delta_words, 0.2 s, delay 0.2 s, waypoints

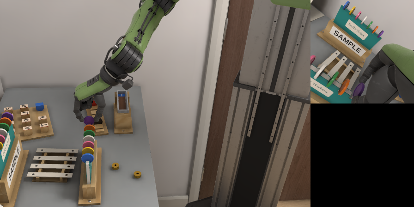R -167 628 881, -5 100 3, -99 -5 -14, 15, tips 15 25 124, 15 66 125, 6 45 63, -10 42 56. Base. Camera 787, 3 54 84, 100 -5 0

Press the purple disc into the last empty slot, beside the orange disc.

R right 1 down 16 away 1 tipright 1 close 15t501513497i501488497m500500500r500500500 B499500500
